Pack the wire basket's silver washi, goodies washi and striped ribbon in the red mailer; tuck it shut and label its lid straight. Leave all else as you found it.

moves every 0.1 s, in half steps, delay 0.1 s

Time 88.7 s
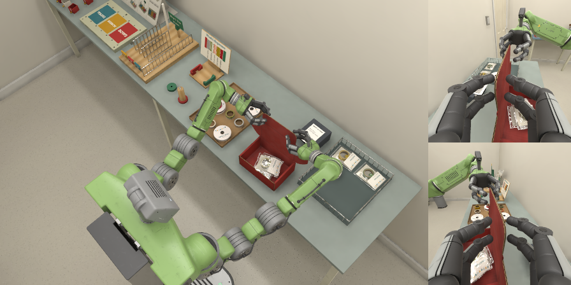C558 R557876480451531581584492554023t518480646i518520646m482521646r482480646e525875388 L530876507582531451447508416021t518519646i518482646m482482646r482518646e437884479

Ri500501500
hold
Rt500503500i500497500m500497500r500503500 Lt500498500i500503500m500503500r500497500
Rt500506500i500495500m500494500r500505500 Lt500495500i500505500m500505500r500495500
Ri500495500r500505500 L498498496i500505500m500505500r500495500
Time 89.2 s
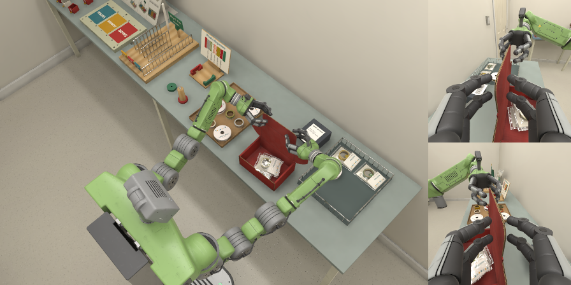C558 R557876481451531581584492554024t518480647i518520647m482520647r482480647e525875388 L531876507582531451447508416025t518520646i518479647m482479647r482521647e437884479

Rt500506500i500495500m500494500r500505500 Lt500495500i500505500m500505500r500495500
Rt500506500i500495500m500494500r500505500 Lt500495500i500505500m500505500r500495500
Rt500506500i500495500m500494500r500505500 Lt500495500i500505500m500505500r500495500
Rt500506500i500495500m500494500r500505500 Lt500495500i500505500m500505500r500495500
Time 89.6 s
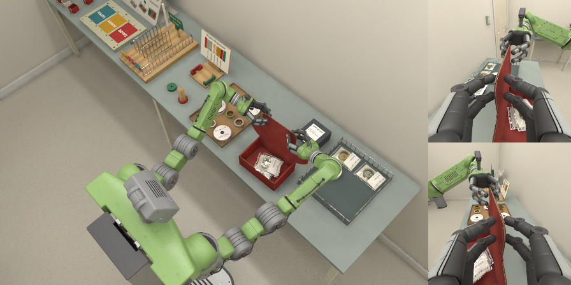C558 R557876481451531581584492554008t518489647i518513647m482512647r482487647e525875388 L531876507582531451447508416010t518513646i518487647m482486647r482513647e437884478

Rt500506500i500495500m500494500r500505500 Lt500495500i500505500m500505500r500495500
Ri500495500m500494500r500505500 Lt500495500i500505500m500505500r500495500
Rt500500499i500499500m500499499r500505500 Lt500495500i500506500m500505500r500495500
Rt500508496i500490495m500489494r500509496 Lt500497498i500506497m500506497r500495497
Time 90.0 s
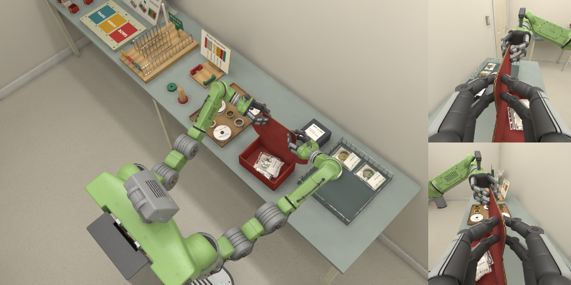C558 R557876480451531581584492554001t519493648i518510647m482509648r482492647e525875388 L531876507582531451447508416001t518508647i518491647m482491647r482509647e437884478

Rt500514493i500481490m500480489r500517491 Lt500491495i500515492m500515492r500486493
Rt500518490i500475486m500474485r500523486 Lt500485491i500523486m500523487r500478487
Lt500484491i500523487m500523487r500477487
R496498495501500498500t500517491m500475486 L497498498501500498500
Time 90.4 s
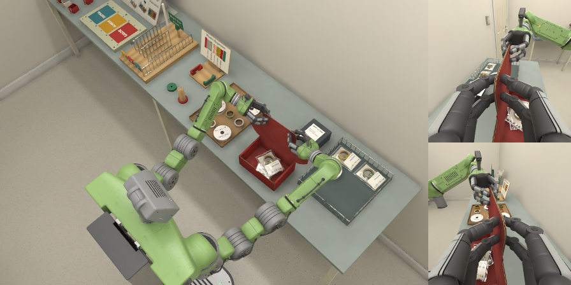C558 R557876481451531581584492554000t519495646i518508646m482508647r482494646e525875388 L531876507582531451447507416000t518506646i518493646m482493646r482507646e437884478

R494498491505498494500r500521488 L492498494508504496500i500523487
R489500487511494485500 L485500489516506492500t500485492
R484502481515492476500 L482502484523508485500
R481504479517490470500 L480504483528510481500
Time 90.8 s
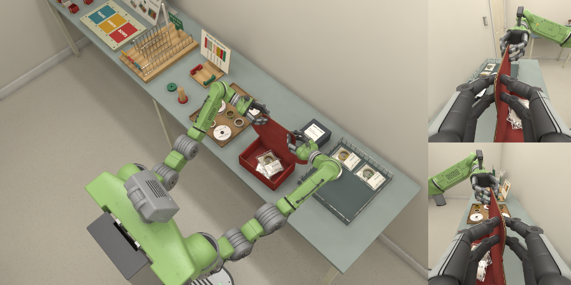C558 R555876479451530581581483556000t519495646i518508646m482507647r482494646e524880386 L529876505582531451445517418000t519506646i518493646m482493646r482507646e436887477

R482506480517488470500 L480506483530512482500
R486508482518488468500 L483508486532512483500
R488508486518488468500 L487508488532512483500
R491510489518488468500t500515492r500523487 L487510491533512482500
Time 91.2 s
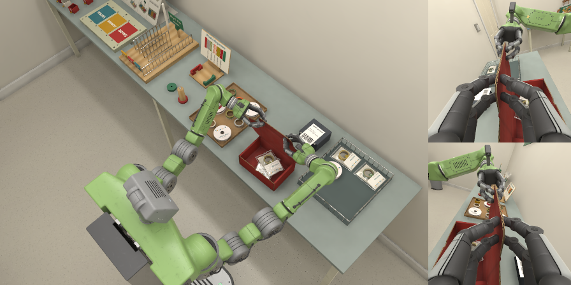C558 R552877476451530582570458558000t519495646i518508646m482506646r482493646e522886384 L526877502582530451442542430000t519505645i518492646m482494646r482508646e434892476

R493512490518488468500 L490512493533512482500
R493512490516488467500 L490512493533512485500
R493514490516490467500 L490514493533510485500
R493514490516490467500m500478487r500524486 L490516493533510482500
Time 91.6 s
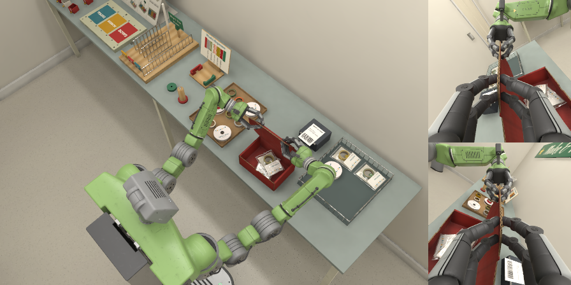C558 R550878474450530581552435556000t519495646i518508646m482506646r482493647e521890383 L524878500582530451444564447000t519505645i518493646m482494646r482508646e433896474

R494516491516488467500 L492516494532512483500
R495516494515488469500 L494518495533512485500
R496516495517490470500 L494518495533510485500
R496518495518490468500 L494518495532510483500
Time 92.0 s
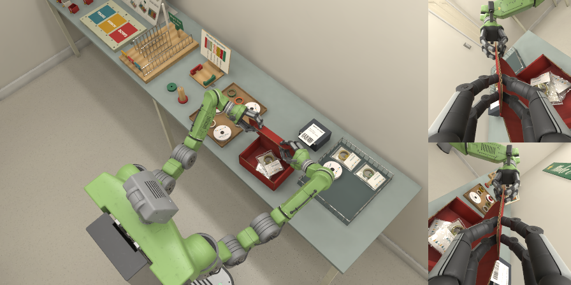C558 R548881472450530581531419549000t519494646i518507645m482506646r482493647e520894383 L522881498582530451451582469000t519506646i518493645m482494646r482507646e432900473

R496518495516490467500i500478489m500478488 L495518496532510483500
R498518496516490467500 L497520498532512483500
R498518496517488470500 L497520498532512483500i500522489m500520489r500476486
R498518496517488470500 L496520499532510483500
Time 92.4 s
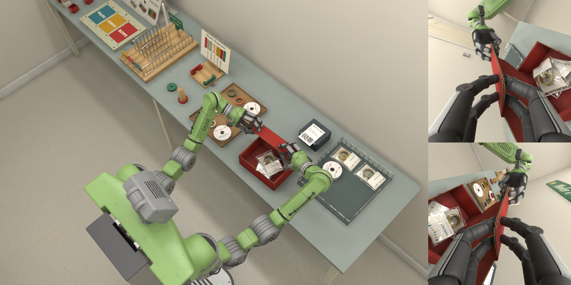C558 R547884471451531582506408538000t519494647i518507646m482506646r482493647e519897382 L521884497582530451462592493000t519506646i518493645m482494645r482507646e432903473

R500518497517488470500 L497520500532512483500
R501518498517488470500t499518490m500479489 L499520502532512483500
R501518498518488468500 L499520502532512483500
R501518498518488468500 L499520502532512483500
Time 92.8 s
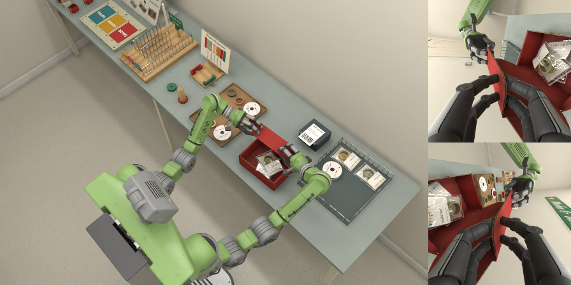C558 R547887471451531582482405525000t518494647i518507646m482506645r482493646e519900382 L521887497582530452475595518000t519506646i518493646m482494645r482507646e431905472

R501518498517486470500 L499520502531514485500
R502518501515486472500 L502520501531514485500
R503516502513488475500 L502518501527512487500i500524487m500519491
R502514501510488480500i500477487m500480491r500525486 L502516501520510490500
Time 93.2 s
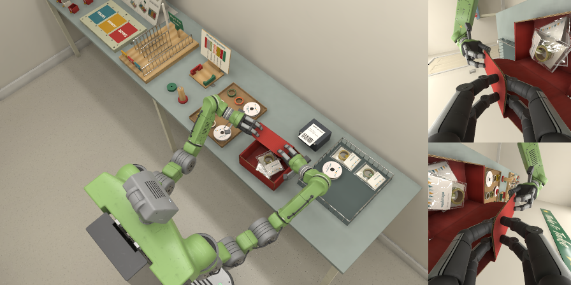C558 R548889471452530583460409510000t518494647i518508647m482506645r482492646e518902381 L521889498583530453490591540000t519506646i518492647m482494644r482508646e431907471

R500510500504492488500 L502512501512508497500
hold
hold
R500502500492498504500t500514493i500482491m500485494r500519490 L501504498495502506500t500488494i500519490m500515494r500482490
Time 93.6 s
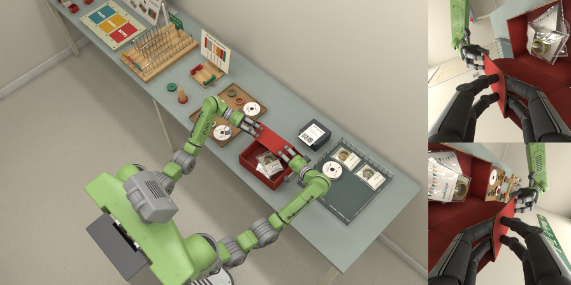C558 R548890471452529583454411504000t518494647i518508646m482506645r482492646e518903381 L521890498583530452495588547000t519506646i518492647m482494645r482507646e431907472

R498498499490500510500t500505498i500494497m500495498r500507497 L501500498489498509500t500496498i500507497m500505498r500493497
R498494499486504517500t500499500i500501500m500501500r500499500 L500496497482496514500t500501500i500499500m500499500r500501500
R498492499482506522500i500501500r500499500 L500492497477494518500t500501500i500499500m500499500r500501500
R498488499480508528500t500499499i500502500m500501500r500498500 L500488497473492517500t500502500i500498500m500499500r500502500
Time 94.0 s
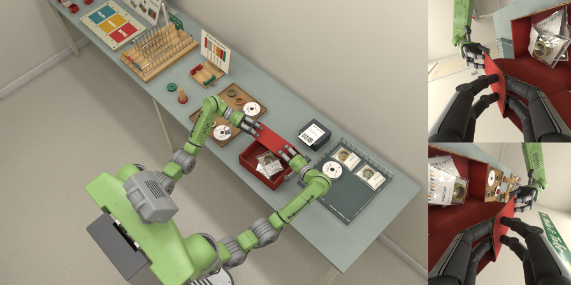C558 R548889471452530582463408512001t518492648i518509647m482508645r482491647e519901382 L521889498582530452488592537002t519508647i518490647m482492645r482509646e431906472

R497486500481510530500t500498499i500502500m500502500r500498500 L500486497472490519500i500498500m500498500r500502500
R497484500482510529500t500493499i500506500m500505500r500495500 L500486497472490519500t500506500i500494500m500494501r500505500
R500484500482510529500t500488500i500512500m500513501r500490500 L501486498470490518500t500511500i500488499m500486501r500511500
R500484500483510530500t500485500i500518499m500519501r500485500 L502484501470490518500t500516500i500481499m500479501r500515500
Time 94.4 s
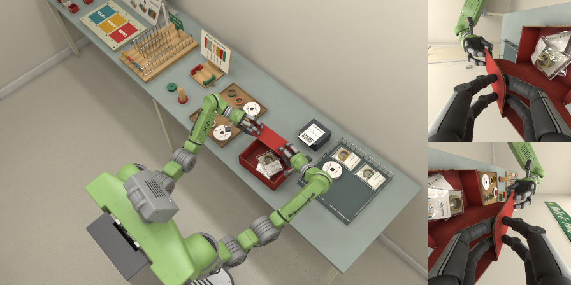C558 R548886471451531581485405527011t518487646i518514647m482512645r482487647e519898382 L521887498582531451473595515011t519513647i518486647m482488645r482512646e431903473

R501484498483512530500t500484500i500519499m500519501r500483500 L499484504470488518500t500516500i500478498m500482501r500517500
R509482491482512529500i500512500m500511500 L493482507471488516500i500485499m500491500
R514478483482512529500i500505500m500504500 L483478513471488516500i500497500m500497500e498486513
R517478480482512529500i500499500 L478476516472488519500i500503501e497484518
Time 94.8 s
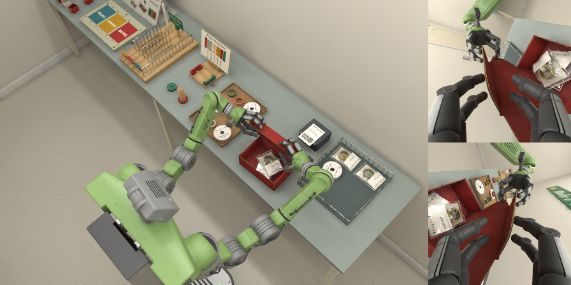C558 R550883471451531581509409541047t518470647i518533646m482531646r482470647e521894382 L521883500582531451460591490050t519530647i518465645m482469646r482530646e431900474

R518478478481514526500i500498500 L477478518473488520500i500504501
R522478476478516521500 L476478522479484522500
R524480473476518517500 L474480523482482524500
R523480472474518516500e513476495 L471482523486480527500
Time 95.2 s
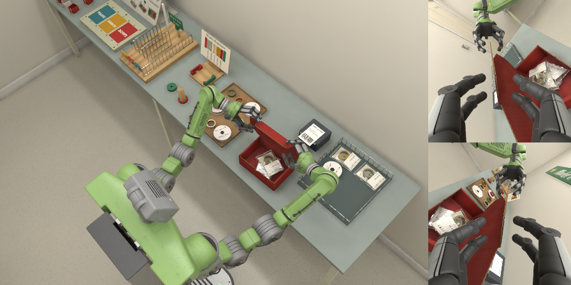C558 R555878466454535581531420552046t518469647i518531646m482531646r482469647e523889380 L516879505582536455448580469047t519531647i518468646m482469646r482531646e430896477

R523484472473520513500 L471484523487480528500
R524486473472520512500 L474486523487480528500
R524490478472520512500 L478490524487480528500
R523496482472520512500 L484496523487480528500
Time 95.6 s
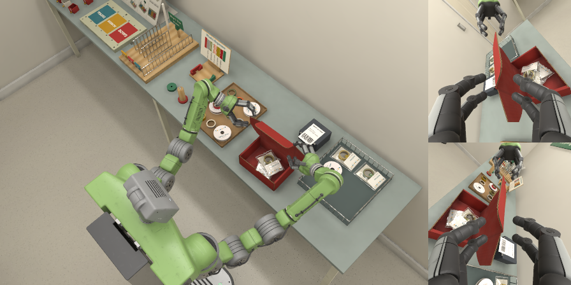C558 R560876460462548579547436561046t518469647i518531646m482531646r482469647e525882379 L510876510579548462439564453046t519531647i518469646m482469646r482531646e429889479

R522504486472518512500 L486504522487482528500
R521510491472518512500 L492510521487482528500
R520516497472520512500 L495516521487480528500
R521518498472520512500 L496518522487480528500
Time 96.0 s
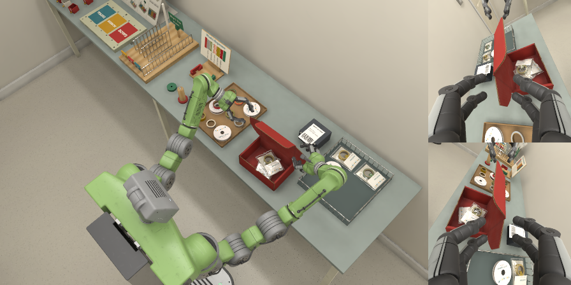C558 R566878458467560573561455565046t518469647i518531646m482531646r482469647e526875380 L508878516573561468435545438046t519531647i518469646m482469646r482531646e430882480

R521520498472520512500 L498518523489480526500
R521518498475520511500 L499518519490482525500
R518516498477518511500 L498518516490482525500
R514512498481514509500 L498512513492486519500
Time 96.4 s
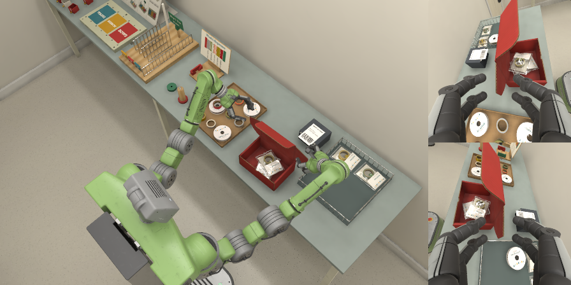C558 R571883458471571564574475562046t518469647i518531646m482531646r482469647e528867383 L508883521564571471438526426046t519531647i518469646m482469646r482531646e433875481

R507508497487510505500 L499506509495490514500
R501502498 L498504503
hold
R498498496498500499500
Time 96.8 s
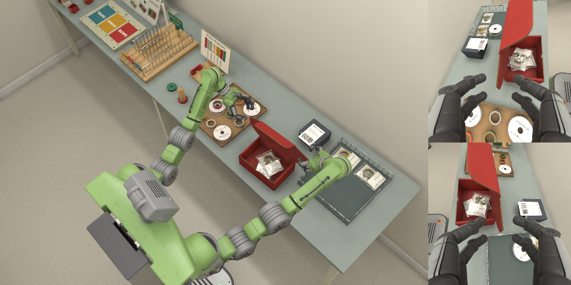C558 R573884458472575559578482559046t518469647i518531646m482531646r482469647e528865384 L508885523559576472441518421046t519531647i518469646m482469646r482531646e434872482

hold
hold
R494508505t500503500i500498500m500497500r500503500 L506506495499500502500t500497500i500502500m500502500r500498500
R491518513499502502500t500508500i500492500m500492500r500505500 L514518491t500495500i500508500m500508500r500492500
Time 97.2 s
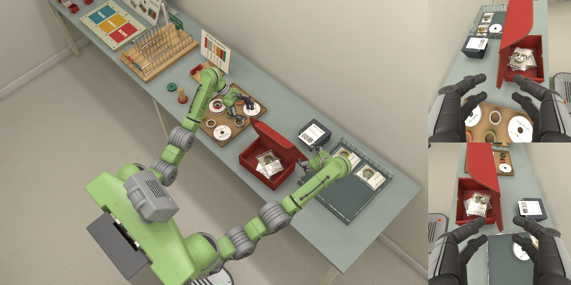C558 R573885458472576559578483560046t518469647i518531646m482531646r482469647e528865384 L508885523559576473441518421046t519531647i518469646m482469646r482531646e434872482

R488528521t500505500i500490500m500495500r500505500 L523528489t500495500i500510500m500510500r500490500
R486536527499502502500t500505500i500496500m500495500r500505500 L528534488499500502500t500495500i500505500m500504500r500495500
R483536527t500504500i500496500m500496500r500505500 L528534485t500495500i500504500m500504500r500496500
R485532524t500501500i500499500m500499500r500501500 L524532483t500496499i500506499m500505499r500495499
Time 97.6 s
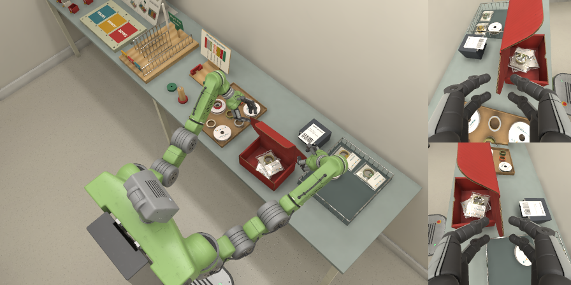C558 R571892463472576558579484559031t518476647i518523646m482524646r482475647e527869387 L514891521558576471440516421031t519524647i518477646m482477646r482523646e437876481

R487526518t500505499i500492498m500493498r500508498 L518526486t500498500i500502500m500501500r500499500
R489516512t500501500i500499500m500498500r500502500 L511516491t500495498i500506498m500506498r500494498
R492506504t500505498i500493498m500493498r500508498 L505508494t500490497i500513496m500513496r500486496
Rt500499501i500502501m500501501r500499501 L501502496t500501501i500498501m500499501r500501501
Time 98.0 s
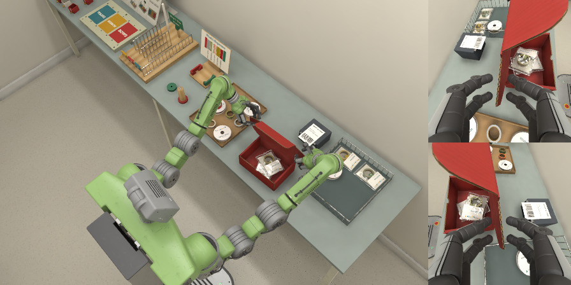C558 R569897467472576558579484559023t518480646i518519646m482520646r482480646e525872389 L518897519558576472440516421020t519518645i518482645m482482645r482518645e439879479

Rt500499501m500502501 Lr500506502
hold
Rt500502500i500499500m500498500r500502500 Lt500498501i500502501m500501501r500498501
Rt500505500i500496500m500495500r500505500 Lt500495500i500505500m500504500
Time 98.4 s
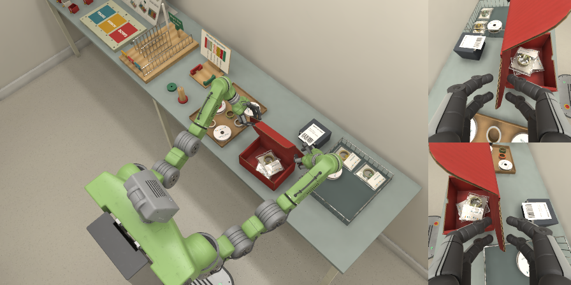C558 R569897467472576558579484559024t518479647i518520646m482520646r482480647e525873389 L518897519558576472441516421025t519521647i518480647m482480646r482520646e439879479

Rt500505500r500505500 Lt500494500i500505500m500505500r500495500
Rt500505500i500496500m500496500r500505500 Lt500494500i500506500m500505500r500495500
Rt500505500i500496500m500495500r500505500 Lt500494500i500505500m500505500r500495500
Rt500505500i500496500r500505500 Lt500494500i500505500m500505500r500495500
